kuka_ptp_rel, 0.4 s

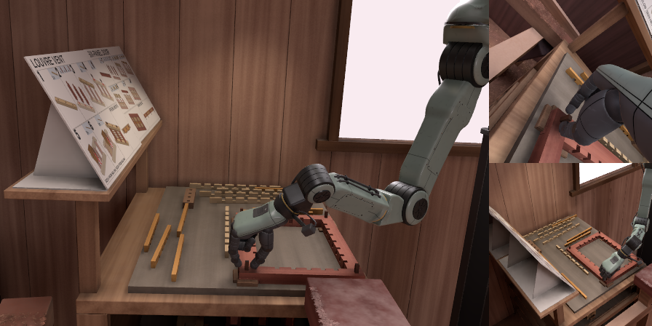R joints -31 22 91 -33 -83 25, 663 213 68, 7 -26 -96, 99 -7 9, 7, tips 20 37 148, 21 75 150, 8 53 87, -13 48 79. Torso joints 612. Base. Camera 764 1267 592, -8 -96 -26, -100 7 5

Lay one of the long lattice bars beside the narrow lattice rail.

PTP_REL {A1 0.00, A2 1.04, A3 2.38, A4 0.18, A5 -2.86, A6 -1.89}
GRIP(7.3)
SET_middle({middle_x 0.0, middle_y -0.2, middle_z 1.6})
